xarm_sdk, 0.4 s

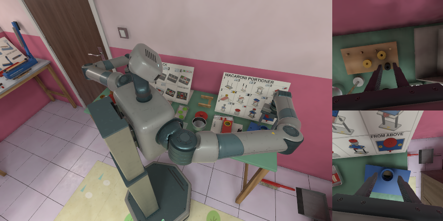R 754 -255 59, 0 0 -100, 34 -94 0, 69. L 283 738 37, 0 0 -100, 57 -82 0, 36. Base. Camera -127 -495 987, 34 60 -73, 83 -56 -7
right.set_servo_cartesian([754.5, -255.1, 58.7, 179.8, 0.0, 19.9])
right.set_gripper_position(458)
left.set_servo_cartesian([282.8, 738.1, 36.8, -179.9, 0.1, 35.0])
left.set_gripper_position(239)
base.move(0.0, 0.0, 0.0)

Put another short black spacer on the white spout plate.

right.set_servo_cartesian([754.5, -255.0, 58.7, 179.8, 0.0, 19.9])
left.set_servo_cartesian([282.9, 738.1, 24.1, -180.0, 0.1, 35.0])
base.move(0.0, 0.1, 0.0)
